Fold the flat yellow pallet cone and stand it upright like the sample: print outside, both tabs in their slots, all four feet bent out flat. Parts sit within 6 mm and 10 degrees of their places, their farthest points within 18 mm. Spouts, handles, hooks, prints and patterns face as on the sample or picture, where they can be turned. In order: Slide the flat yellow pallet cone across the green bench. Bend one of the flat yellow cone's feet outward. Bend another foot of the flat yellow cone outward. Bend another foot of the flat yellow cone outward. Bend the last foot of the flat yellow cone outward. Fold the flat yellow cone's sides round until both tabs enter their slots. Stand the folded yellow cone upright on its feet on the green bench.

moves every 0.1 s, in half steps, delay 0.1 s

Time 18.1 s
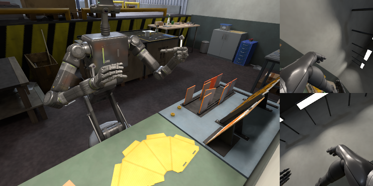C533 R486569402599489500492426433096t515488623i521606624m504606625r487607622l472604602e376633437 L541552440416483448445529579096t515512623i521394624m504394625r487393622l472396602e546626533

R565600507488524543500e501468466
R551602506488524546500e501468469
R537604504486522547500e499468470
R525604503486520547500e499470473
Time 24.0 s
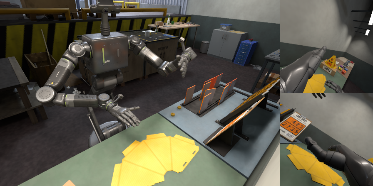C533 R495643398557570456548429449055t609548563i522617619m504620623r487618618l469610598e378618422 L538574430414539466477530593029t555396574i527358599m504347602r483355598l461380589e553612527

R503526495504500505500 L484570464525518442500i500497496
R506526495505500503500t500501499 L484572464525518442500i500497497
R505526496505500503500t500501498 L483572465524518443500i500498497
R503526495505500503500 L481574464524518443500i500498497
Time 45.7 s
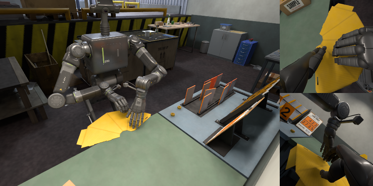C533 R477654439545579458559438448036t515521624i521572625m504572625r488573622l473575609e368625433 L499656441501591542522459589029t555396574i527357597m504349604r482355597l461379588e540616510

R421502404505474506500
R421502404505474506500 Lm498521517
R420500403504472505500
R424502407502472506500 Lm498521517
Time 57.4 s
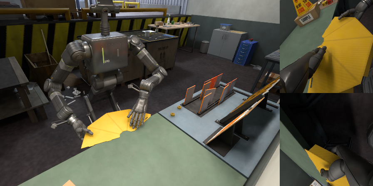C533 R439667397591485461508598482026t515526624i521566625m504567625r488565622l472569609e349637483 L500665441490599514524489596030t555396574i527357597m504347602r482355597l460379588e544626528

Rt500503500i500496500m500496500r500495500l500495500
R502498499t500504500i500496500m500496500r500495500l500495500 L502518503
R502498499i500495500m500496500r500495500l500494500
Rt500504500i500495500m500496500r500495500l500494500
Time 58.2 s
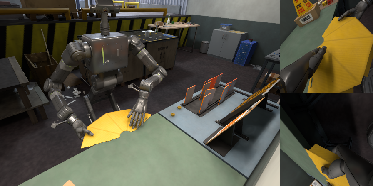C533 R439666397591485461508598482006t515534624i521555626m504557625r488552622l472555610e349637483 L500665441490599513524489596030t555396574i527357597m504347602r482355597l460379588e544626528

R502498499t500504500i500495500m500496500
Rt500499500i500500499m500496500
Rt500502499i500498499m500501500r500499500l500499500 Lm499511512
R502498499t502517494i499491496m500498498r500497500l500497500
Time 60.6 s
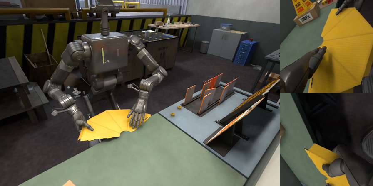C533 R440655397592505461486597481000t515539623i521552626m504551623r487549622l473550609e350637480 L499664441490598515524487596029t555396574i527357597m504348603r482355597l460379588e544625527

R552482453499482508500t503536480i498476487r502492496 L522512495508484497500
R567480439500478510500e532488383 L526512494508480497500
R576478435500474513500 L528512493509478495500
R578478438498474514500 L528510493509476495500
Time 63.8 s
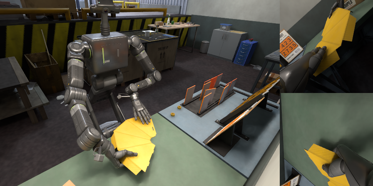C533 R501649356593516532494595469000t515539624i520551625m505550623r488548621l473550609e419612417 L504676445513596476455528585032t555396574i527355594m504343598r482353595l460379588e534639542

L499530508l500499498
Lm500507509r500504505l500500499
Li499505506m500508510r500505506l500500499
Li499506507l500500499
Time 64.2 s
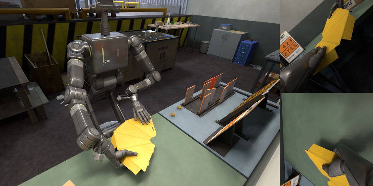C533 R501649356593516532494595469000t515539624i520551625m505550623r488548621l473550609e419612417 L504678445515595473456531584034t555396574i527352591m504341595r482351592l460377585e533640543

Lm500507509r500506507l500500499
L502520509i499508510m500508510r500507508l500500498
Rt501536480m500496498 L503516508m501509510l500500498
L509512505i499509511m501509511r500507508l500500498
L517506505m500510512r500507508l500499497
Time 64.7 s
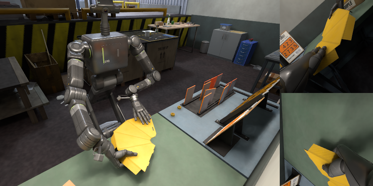C533 R501649356593516532494595469000t515539623i520551625m504550623r488548621l473550609e419612417 L504678445515595472456531584033t555396574i527354594m505343597r482353594l460378586e534640543

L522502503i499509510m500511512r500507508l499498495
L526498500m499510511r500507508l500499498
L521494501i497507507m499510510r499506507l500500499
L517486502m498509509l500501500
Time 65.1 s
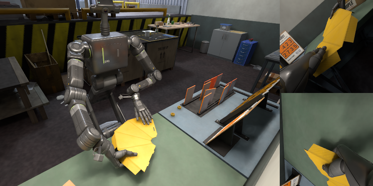C533 R501649355593516532494595469000t515539623i520551625m504551623r488548622l473550609e419612417 L507676444514595474457530585028t555396574i528359599m506347603r483357600l460378586e536638543

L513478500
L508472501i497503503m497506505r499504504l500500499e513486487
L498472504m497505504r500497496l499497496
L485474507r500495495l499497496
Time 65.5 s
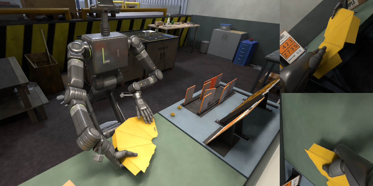C533 R501649355593516532494595469000t515539623i520551625m504551623r488548621l473550609e418612417 L509671444513596476456527585023t555396574i525363604m504354609r482362605l461381590e538637542

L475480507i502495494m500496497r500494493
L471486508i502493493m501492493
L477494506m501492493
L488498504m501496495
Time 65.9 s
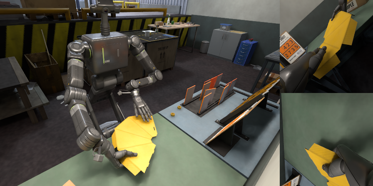C533 R501649355593516532494595469000t515539623i520552625m504550623r488547621l473550609e418612417 L504668445512597477455526585028t556396574i526357598m504349605r482356598l460380588e537637540

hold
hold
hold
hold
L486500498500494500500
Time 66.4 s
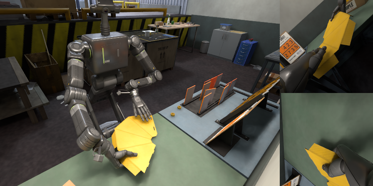C533 R501649355593516532494595469000t515539623i520552625m504550623r488547621l473550609e418612417 L503668445512597477455526585030t555396574i526356597m504347602r482355597l460380588e536637540

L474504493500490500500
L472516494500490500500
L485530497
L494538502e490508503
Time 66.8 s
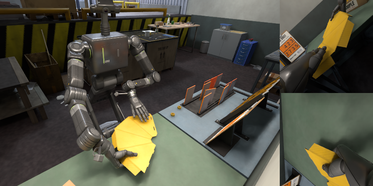C533 R501649355593516532494595469000t515539623i520552625m504550623r488547621l473550609e418612417 L500670444513597478451525583030t555396574i526356597m504347602r482355597l460380588e531640537

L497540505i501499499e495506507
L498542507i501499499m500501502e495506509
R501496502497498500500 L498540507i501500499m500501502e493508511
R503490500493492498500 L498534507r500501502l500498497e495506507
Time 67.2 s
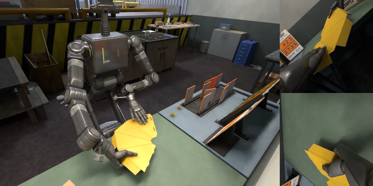C533 R501649355593516532494595469000t515539623i520551625m504551623r488548622l473550609e418612417 L499676444514596477450527582033t555396574i527354594m505343597r482353595l460379588e529641538

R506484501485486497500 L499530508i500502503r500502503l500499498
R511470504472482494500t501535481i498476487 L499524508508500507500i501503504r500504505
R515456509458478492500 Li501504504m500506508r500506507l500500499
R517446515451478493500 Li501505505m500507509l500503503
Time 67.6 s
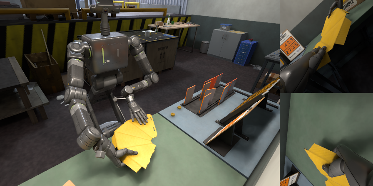C533 R502647356591518538499591459000t515539623i521551625m504551623r488548622l473550609e418612417 L499678444516595474451531581035t555396574i527352591m505341595r482351592l460376584e529642539

R519440521447478494500 Lm500508510l500503503
R520442528448478495500 L499522508i500508508m500509511r500506508l500504502
R522442531448476495500 Li500509510m500510511r500506508l499500498
R525442534449474497500 Li500510511m500510512r501508509l500502499
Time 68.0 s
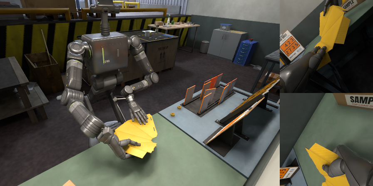C533 R506636361585531544512569429000t515539624i521551625m504550623r488547621l473550609e412617419 L499678444517595473451532581034t555396574i527354592m504342596r482351593l460377585e529642539

R526446538449474500500 Li500508509m500511513r501509510l500501499
R528446544448474503500m500497499r500497498 Li500508510m500512513r501510511
R530448550450474504500e488494494 Li500508510m500513514l500500501
R531454555451474506500 Li500509510m500514515r501510511l500500502
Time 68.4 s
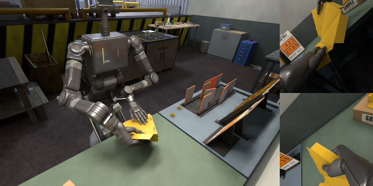C533 R510628368577545544523545414000t515538624i521552626m504550623r488545620l473550609e410618419 L499678443517595472451532581033t555396574i527354593m504343597r482352594l460378583e529642539

R530456558451472509500 Li500507508m500514515r501511511
R530462560452472510500 Li500508509m500515515r501511511l500501503
R531468562452470510500 Lm500516516r501511511l500500501
R531476565453470512500 Li500508509m500516516l500499500
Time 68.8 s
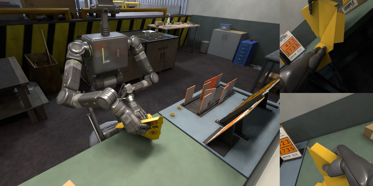C533 R516620380565566537539513409000t515538624i521552626m504550623r487545620l473550609e410616418 L499678443517594472451533581032t555396574i527355595m504344599r482354596l460378586e529642539

R531480565454468513500 Li499509509m500516516r501511511
R529484566456468515500t501536480r501498500 Li499509510m500517516
R528492564457466516500 Lr501511511
R527496566457466516500 Lm500517516r501511511
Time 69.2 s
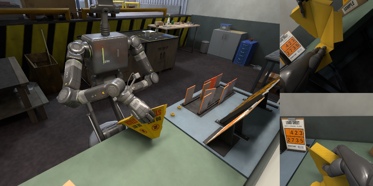C533 R521618391553580528555493416000t515538624i521552626m504550623r488545620l473550609e412614417 L499677443517594471451533581031t555396574i527356596m504345600r482355597l460377585e529642539

R525502567458466518500r500499499
R522508567458466521500 Li499508508
R521514562459466522500 Lm500517515
R520518561460466524500 Lr501510510
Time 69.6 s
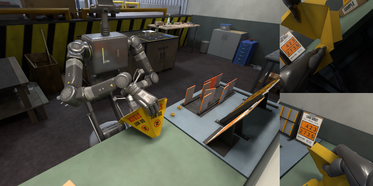C533 R525619403538592512573478435000t515538624i521552626m504550623r488546621l473550609e416612416 L499677443517594471451534580030t555396574i527357597m504346601r482356598l460377585e529642539

R518524558463466524500 Lm500517516
R514530556463468524500e527480499 Lr500509509
R511534553464468526500
R509538549464468529500 Li498507507
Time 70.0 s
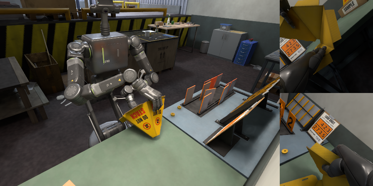C533 R528623415522597493589477460000t515538624i521552626m504550623r488546620l473550609e422608416 L499677444517594471451534580030t555396574i527357597m504346602r482356598l460377585e529642539

R508540545464466531500
R505542542465466533500 Lr501508509
R501544537466468532500
R498546532468468533500t500536480m500496498 Lm500518516
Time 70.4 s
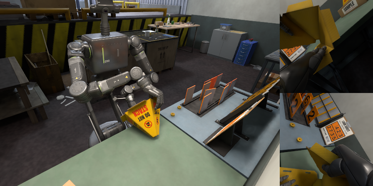C533 R529630424507596472598488486000t516538624i521552626m504550623r488546620l473550609e429605417 L499677444517594471451534581030t555396574i527357597m504346601r482355598l460377585e529642539

R495546529469470535500 Lr501511510
R495542522472474532500 Lr501511511
R494540518475476530500 Lr501510510
R493532511480480526500 Lr500508507
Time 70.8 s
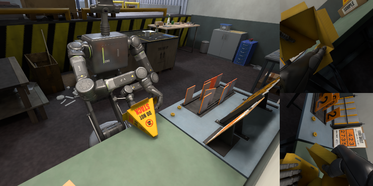C533 R527637431495588452599509507000t515538624i521552625m504549623r488546620l473550609e436603419 L499677444517594471451534581030t555396574i527357597m504346602r483356599l460377585e529642539

R492528506483484524500 Lr500509509
R494524502485486520500 Lr500508508
R496522501488490517500 Li498507506r500508507
R498514497493494511500 Lr500507507
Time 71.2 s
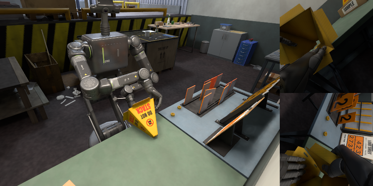C533 R526642433490579440595526518000t515538624i521552625m504549623r488546620l473550609e440601421 L499677444517594471451534581030t555396574i527357597m504346602r482356598l460377585e529642539

Lm500518516
Li498506507
hold
hold
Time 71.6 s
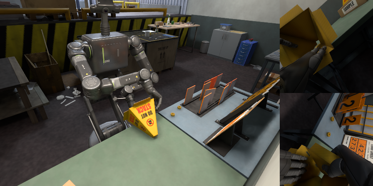C533 R526643434489576437593530520000t515538624i521552625m504549623r488546620l473550609e441601421 L499677444517594471451534581030t555396574i527357597m504346601r482355598l460377585e529642539

R501510494497502502500 Lm501519517
R500516497492502503500
R503520500491502505500 Lr501507507
R502518499491504505500
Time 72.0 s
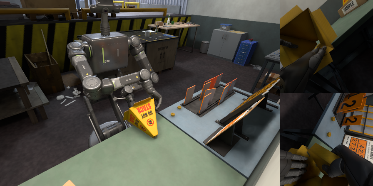C533 R526645435488574434593532519000t515538624i521551625m504549623r487546620l473550609e443601423 L499677444517594471451534581030t555396574i527357597m504346601r482355598l460377585e529642539

R502514496 Lm501520517
R501508494498502501500 L499530508
Rt499536480i497475486m501496497r501499500 Lm500520517
R498504491 Lr500507507
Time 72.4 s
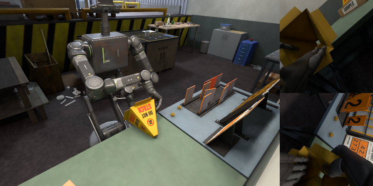C533 R526646436487571431592534518000t515538624i521551625m504549623r487546620l473550609e444602424 L499677444517594471451534581030t555396574i527357597m505346601r483355598l460377585e529642539

hold
hold
R501506492500504500500 Lm500520518
R501508494497504500500e504496502
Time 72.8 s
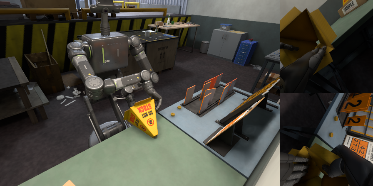C533 R526646436487571431592534518000t515538624i521551625m504550622r488546621l473550609e444602424 L499677444517594471451534581030t555396574i527357597m504346601r482356598l460377585e529642539

R502512496494504502500 Lr500506507
R505514496492502506500
R506516498492502509500
R505514496 Lm501521518r500506506
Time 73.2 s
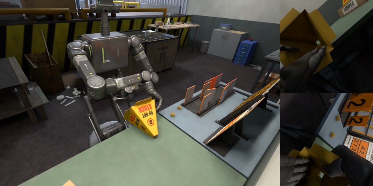C533 R526648436486568428592536516000t515538624i521551625m504550622r488547621l473550609e446601425 L499677444517594471451534581030t555396574i527357597m504346601r482355598l460377585e529642539

R502510493498502504500 Lr500505505
hold
Lr500506506
hold
Rt499528487i498481491m500497499r500499500
R499506493503502498500t499510497i499493498m500499500r500499500 Li499506506m501522518
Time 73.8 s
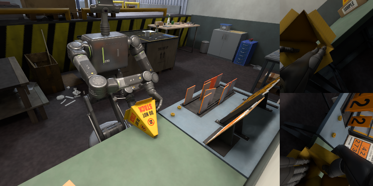C533 R527649437484566426591538515000t515538624i521551625m504549622r488546621l473550609e448601426 L499677444517594471451533581030t555396574i527357597m504346601r482355598l460377585e529642539

R498504494505500496500t500499500i500501500m500501500r500501500l500501500
R496500495508498494500m500502500r500502500l500502500
R495496497509498493500t500499499i500502499r500503500l500503500
R496486498517508489500t500499500i500502500m500503500r500503500l500503500
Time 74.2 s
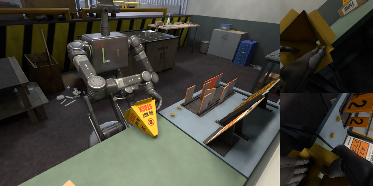C533 R527649437488568428592535517001t515536624i521553626m504551623r488548621l473551609e446602425 L499677444517594471451534581030t555396574i527357597m504347602r482356598l460377585e529642539

R500474500523518490500t500495500i500507500m500506501r500505500l500505500 Lm500522519
R504466502528524490500t500490500i500514499m500515501r500515500l500513500
R505462503532526492500t500487500i500517499m500516501r499525499l499517500
R505462503534528491500i500512500m500513501r500517500l500511500 Lm501522519r500505505
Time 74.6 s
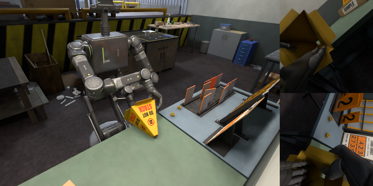C533 R526644438485580441596526511019t515529624i521564625m504563624r488560621l473561610e444602424 L499677444517594471451534581030t555396574i527357597m504346602r482356598l460377585e529642539

R505462503534528491500i500505500m500506501l500509500
R505464503532528492500l500506500 Li499505506
R507462502531528491500 L499528508
R506464501530528489500 L499522508
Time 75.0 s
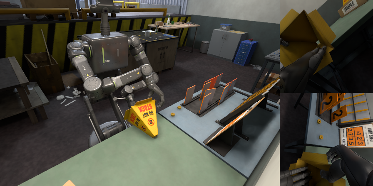C533 R527637439481592464598519497035t515521624i521572625m504571625r488573621l472574610e443602424 L499677444517594471451534581030t555396574i527356597m504346601r482355597l460377585e529642539

R504468499528528488500 L501518507i499505505
R502474496523530484500 L501514507
R501480494518534481500e485510494 L501512507r501505505
R495482491517536479500 L499510506
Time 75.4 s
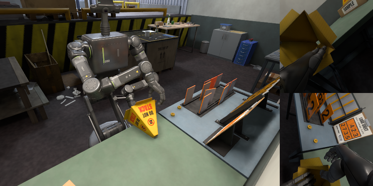C533 R528631440486598485597511480036t515521624i521572625m504572625r488573621l472574610e442604424 L499676444516595472451532581028t555396574i527358599m505348603r482357599l460377585e529642539

R491480489517534479500 L499508506
R481478482515534480500 L499504506i498502502m500519516
R474478477513536482500 L499502506i498501501m500519515r500502503
R469476474513536482500 L501500504i499500500r499501502
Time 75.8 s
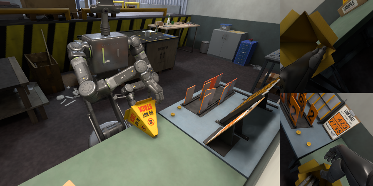C533 R526627437499600499589500455036t515521624i521572625m504572625r488573621l472574610e436608422 L499675444515595474451530582026t555396574i525360601m505351607r483360602l460377585e529641538

R466478476515536483500 L500500503i501497497r499499500
R462482474513536484500 L500498503i501496496m499516512r499496496
R460488476513536487500 L500496503i501497497m499514511
R460490476513536490500 L500494503m499512510r500497496
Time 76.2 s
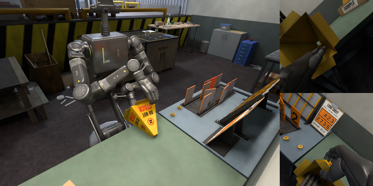C533 R520623433510599506577496436036t515521624i521572625m504572625r488573621l472574610e430611420 L499673444515596475450529582026t555396574i526357598m505355610r482357600l460377585e530641538

R460492476513534490500 L500494503m499510508r500498497
R463494479511532491500 L500496503m499508506r500499498
R468494482509528493500 L500498503m499506504
R481496492506516495500 Lm499504502
